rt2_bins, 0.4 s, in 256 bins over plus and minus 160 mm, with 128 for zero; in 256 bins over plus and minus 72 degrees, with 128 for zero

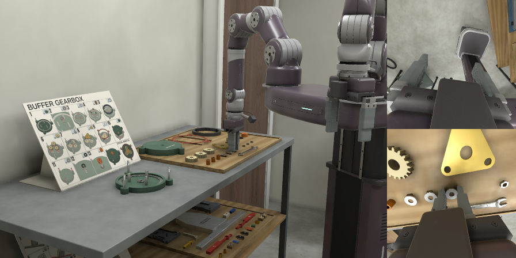R 70 -492 27, 0 1 -100, -81 -59 0, 25. L 247 340 274, 0 0 -100, 0 -100 0, 94. Base. Camera 980 1118 483, -40 -89 -20, -91 41 1

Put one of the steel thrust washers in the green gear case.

0 128 128 140 128 128 128 254 128 128 128 128 128 128 0 128 128 128
